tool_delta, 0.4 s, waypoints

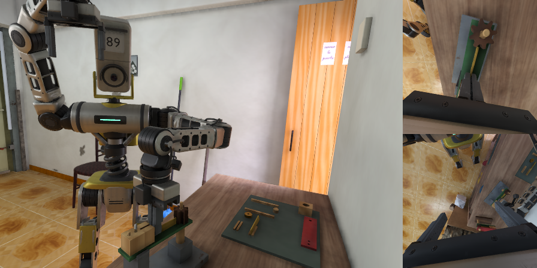R -338 -100 604, 0 100 0, 99 0 16, 110. L -94 307 464, 0 100 0, 77 0 -63, 2. Base. Camera 1311, 1 17 99, 100 -5 0

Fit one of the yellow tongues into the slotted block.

R499500500500500500500 L500500500501500500522 B500500500
